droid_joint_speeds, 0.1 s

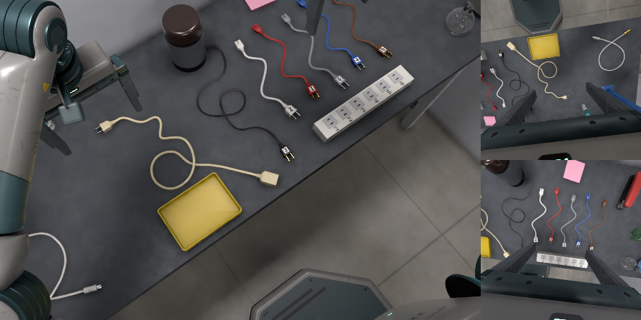R joints 103 44 -74 81 -84 115 -140, 647 -350 240, 0 0 -100, 0 -100 0, 128. L joints 112 24 -82 70 -76 112 -130, 673 168 297, 0 0 -100, 0 100 0, 128. Torso joints 558. Camera 292 141 944, 28 -19 -94, -58 -82 -1

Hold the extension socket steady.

[-0.01, 0.00, 0.00, 0.01, 0.01, 0.00, 0.01, 0.31, 0.00, 0.00, 0.00, 0.00, 0.00, 0.02, 0.00, 0.31, 0.000]
